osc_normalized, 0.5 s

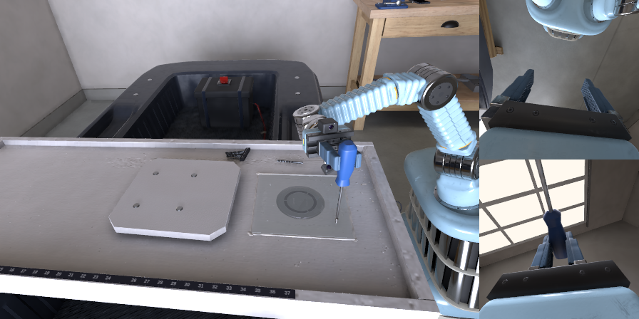R 449 -644 951, 95 23 19, -24 97 1, 28. L 311 -32 962, 0 0 -100, 0 100 0, 94. Camera 925 -758 1298, -80 -14 -59, -13 99 -7

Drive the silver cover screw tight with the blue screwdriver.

[-0.003, -0.002, -0.029, 0.000, 0.011, -0.237, 1.00, 0.000, 0.000, 0.000, 0.000, 0.000, 0.000, -1.00]
